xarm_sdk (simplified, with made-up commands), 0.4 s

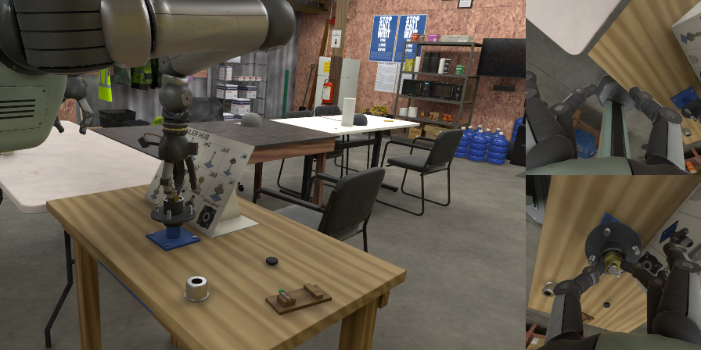R 448 -77 129, -1 1 -100, 94 33 -1, 20, tips 0 -21 145, 23 77 145, 0 17 146, -23 78 145. L 453 321 235, -1 0 -100, 41 -91 0, 47, tips 0 33 145, 23 -102 129, 0 -32 147, -23 -102 129. Base. Camera -287 -749 459, 84 48 -27, 51 -86 6
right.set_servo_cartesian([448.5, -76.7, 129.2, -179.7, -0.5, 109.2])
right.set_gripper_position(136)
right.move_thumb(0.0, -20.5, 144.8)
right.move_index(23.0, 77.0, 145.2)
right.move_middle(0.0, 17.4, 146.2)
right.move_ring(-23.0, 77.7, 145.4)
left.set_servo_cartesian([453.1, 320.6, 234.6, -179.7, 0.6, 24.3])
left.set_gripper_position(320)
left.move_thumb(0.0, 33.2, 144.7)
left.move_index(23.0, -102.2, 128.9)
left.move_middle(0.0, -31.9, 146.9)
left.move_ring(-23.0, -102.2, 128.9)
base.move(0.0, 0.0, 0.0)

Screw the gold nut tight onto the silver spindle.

right.set_servo_cartesian([448.4, -76.8, 129.8, -179.6, -0.5, 109.0])
right.set_gripper_position(244)
right.move_thumb(0.0, -29.1, 144.8)
right.move_index(23.0, 92.1, 137.2)
right.move_middle(0.0, 26.1, 145.8)
right.move_ring(-23.0, 91.7, 137.4)
left.set_servo_cartesian([453.0, 320.7, 234.6, -179.7, 0.6, 24.3])
left.set_gripper_position(324)
left.move_thumb(0.0, 33.6, 144.8)
left.move_index(23.0, -102.3, 128.8)
left.move_middle(0.0, -32.3, 146.9)
left.move_ring(-23.0, -102.3, 128.8)
base.move(0.1, 0.1, 0.0)
